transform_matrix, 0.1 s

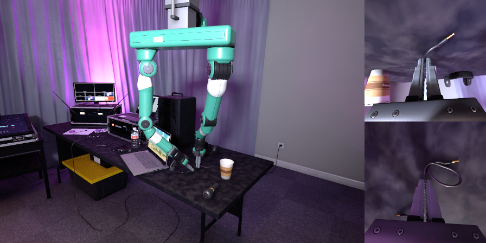R 297 0 27, 13 9 -99, -9 -99 -10, 4. L 221 18 30, 64 -29 -71, 42 91 0, 4. Base. Camera -1021 -474 688, 88 40 -24, 42 -91 1
right matrix: 0.988 -0.089 0.128 0.297 -0.101 -0.991 0.085 0.000 0.119 -0.097 -0.988 0.027; gripper: 0.004
left matrix: -0.648 0.417 0.637 0.221 0.298 0.909 -0.291 0.018 -0.701 0.001 -0.713 0.030; gripper: 0.004
base: 0.000 0.000 0.000

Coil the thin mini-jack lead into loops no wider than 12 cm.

right matrix: 0.897 -0.422 0.133 0.298 -0.434 -0.897 0.086 0.000 0.083 -0.135 -0.987 0.026; gripper: 0.001
left matrix: -0.671 0.316 0.671 0.222 0.222 0.949 -0.224 0.023 -0.707 -0.001 -0.707 0.031; gripper: 0.000
